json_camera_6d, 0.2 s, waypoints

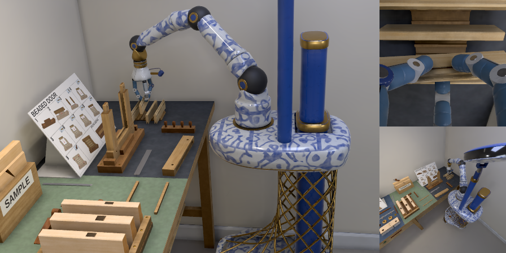R -207 -133 2192, 7 90 43, -64 37 -67, 21, tips 0 -21 147, 19 9 147, -12 6 151. Base. Camera 908, -8 -90 -43
{"arm": {"position": [-0.207, -0.133, 2.192], "rotation": [0.764, 0.227, -0.604, -0.641, 0.375, -0.670], "gripper": 0.021, "thumb": [0.000, -0.021, 0.147], "index": [0.019, 0.009, 0.147], "middle": [-0.012, 0.006, 0.151]}, "base": [0.000, 0.000, 0.000]}

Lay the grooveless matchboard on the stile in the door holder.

{"arm": {"position": [-0.196, -0.167, 2.151], "rotation": [0.758, 0.225, -0.612, -0.648, 0.367, -0.667], "gripper": 0.006, "thumb": [0.000, -0.020, 0.146], "index": [0.018, 0.010, 0.146], "middle": [-0.004, 0.002, 0.147]}, "base": [0.000, 0.000, 0.000]}
